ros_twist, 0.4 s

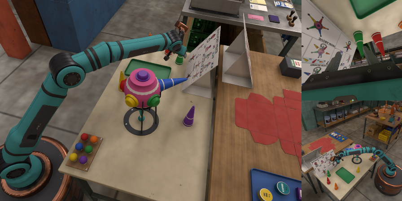R 1096 302 163, 51 37 -78, -61 79 -2, 67. Base. Camera 542 -588 928, 25 59 -77, 94 -33 6

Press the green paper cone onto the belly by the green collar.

twist: {linear: {x: 0.027, y: 0.087, z: -0.045}, angular: {x: 0.13, y: -0.09, z: 0.07}}
gripper: {position: 0.067}
cmd_vel: {linear: {x: 0.000, y: 0.000}, angular: {z: 0.000}}
